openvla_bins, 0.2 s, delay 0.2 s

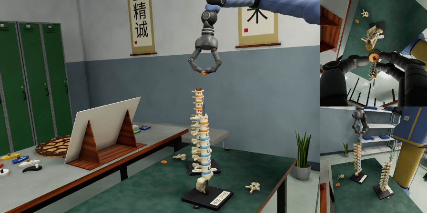R 211 -165 1408, -9 100 2, 98 10 -17, 18, tips 0 -22 159, 15 21 161, -15 16 159. Base. Camera 596, -7 -98 -18

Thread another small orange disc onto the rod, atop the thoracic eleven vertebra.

121 135 89 119 156 129 6 128 128 128 128 128 128 128 128 128 128 128 128
